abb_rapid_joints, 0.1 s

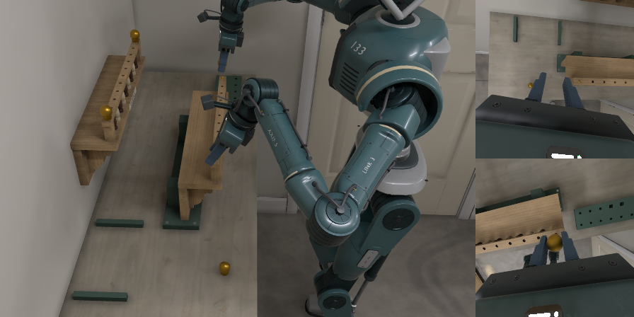R joints 79 58 -73 114 79 -93 53, 454 -248 273, 19 1 -98, 2 -100 0, 27. L joints 58 57 -45 129 64 -95 48, 449 228 313, 48 -8 -87, -17 -99 0, 34. Torso joints 484. Base. Camera 376 1170 1094, 1 -77 -64, -100 -3 2
T_ROB_R: MoveAbsJ [78.6,57.6,-72.6,113.8,78.9,-93.1,53.3], vmax, fine, tool0;
T_ROB_R: g_MoveTo 27.0;
T_ROB_L: MoveAbsJ [57.7,57.4,-44.7,128.6,63.6,-95.0,48.0], vmax, fine, tool0;
T_ROB_L: g_MoveTo 34.1;
Set_torso [483.6];
Set_base [0.0,0.0,0.0];

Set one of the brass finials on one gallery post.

T_ROB_R: MoveAbsJ [77.3,57.4,-73.3,113.6,77.9,-92.2,53.8], vmax, fine, tool0;
T_ROB_R: g_MoveTo 0.0;
Set_base [0.0,-0.1,0.0];
